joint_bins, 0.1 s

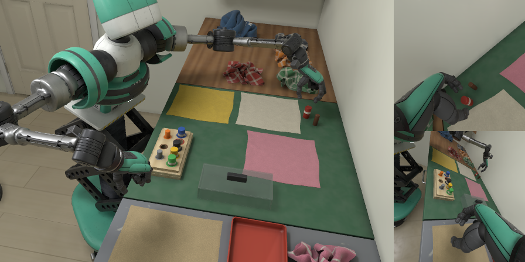R joints -24 94 49 93 129 -88 -67, 447 -398 977, 0 1 -100, 24 97 1, 33, tips 15 23 125, 23 71 126, 6 71 125, -10 40 66, -21 39 59. L joints 91 49 -61 72 55 -77 36, 695 365 942, -1 0 -100, -96 -30 1, 46, tips 15 -17 124, 24 -77 125, 6 -77 125, -10 -41 66, -22 -39 59. Torso joints 169. Base. Camera 889 -875 1643, -38 70 -60, 86 51 5

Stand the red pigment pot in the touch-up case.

128 128 128 128 128 128 128 89 128 128 128 128 128 128 128 128 128 128 128 128 128 128 128 127 127 128 124 128 131 126 120 128 128 128 128 128 128 128 128 128 128 128 128 128 128 128 128 128 128 128
